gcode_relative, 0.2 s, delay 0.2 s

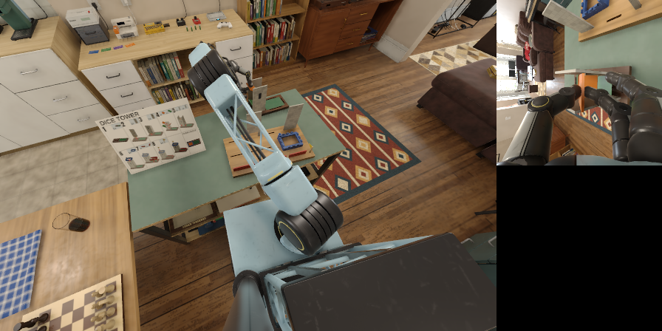R 857 -43 207, -27 -76 -58, -5 62 -78, 0, tips 0 -7 174, 30 54 178, 0 16 175, -30 54 178. Camera -4 187 843, 48 -12 -87, -25 -97 0

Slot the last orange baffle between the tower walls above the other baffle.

G91 G1 X0.8 Y-5.8 Z-4.3
